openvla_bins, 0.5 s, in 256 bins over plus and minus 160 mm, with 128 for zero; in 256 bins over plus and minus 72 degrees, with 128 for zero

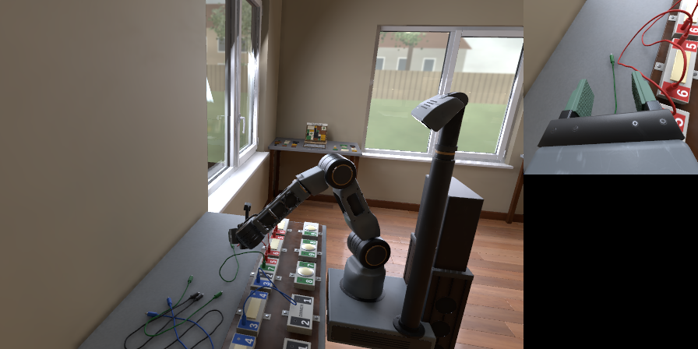R -82 229 1181, -25 20 95, 96 -5 26, 61. Base. Camera 677, 4 -96 -29

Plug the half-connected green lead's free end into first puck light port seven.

128 128 128 128 128 128 45 128 128 128
